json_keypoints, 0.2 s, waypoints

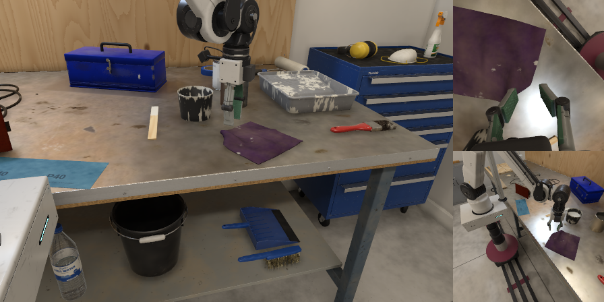R 555 377 970, 0 0 -100, -62 -78 0, 39. Base. Camera 322 -373 1290, 25 85 -47, 96 -26 3
{"arm": {"points": [554.7, 377.2, 1089.9, 572.8, 400.0, 969.8, 536.3, 354.2, 969.9]}, "base": [0.0, 0.0, 0.000]}

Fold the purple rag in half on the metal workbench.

{"arm": {"points": [558.3, 370.4, 1072.9, 578.4, 391.3, 952.9, 537.7, 349.2, 952.9]}, "base": [-0.2, 0.0, 0.000]}
